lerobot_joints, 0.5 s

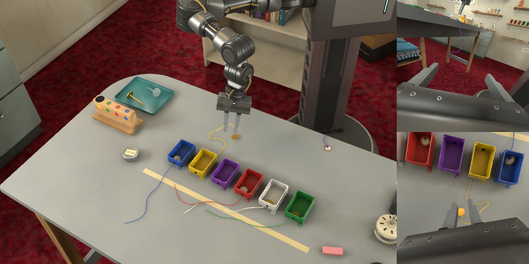R joints 115 73 -118 116 -78 -15 -36, 464 -523 931, 29 -19 -94, -23 -96 13, 24. L joints 52 38 -98 69 -9 60 -143, 474 138 744, -14 -98 -13, -99 14 -3, 110. Torso joints 697. Camera 1514 -609 2062, -68 -2 -73, 7 99 -8
{"right_j1.pos": 114.8, "right_j2.pos": 72.8, "right_j3.pos": -117.7, "right_j4.pos": 116.3, "right_j5.pos": -78.4, "right_j6.pos": -14.8, "right_j7.pos": -36.0, "right_grip.pos": 22, "left_j1.pos": 51.7, "left_j2.pos": 38.3, "left_j3.pos": -98.1, "left_j4.pos": 69.2, "left_j5.pos": -8.6, "left_j6.pos": 59.8, "left_j7.pos": -143.0, "left_grip.pos": 100, "t1.pos": 697.1}

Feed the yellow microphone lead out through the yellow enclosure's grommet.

{"right_j1.pos": 112.5, "right_j2.pos": 73.9, "right_j3.pos": -115.6, "right_j4.pos": 112.7, "right_j5.pos": -78.2, "right_j6.pos": -15.1, "right_j7.pos": -12.1, "right_grip.pos": 22, "left_j1.pos": 51.7, "left_j2.pos": 38.3, "left_j3.pos": -98.1, "left_j4.pos": 69.2, "left_j5.pos": -8.6, "left_j6.pos": 59.8, "left_j7.pos": -143.0, "left_grip.pos": 100, "t1.pos": 697.1}
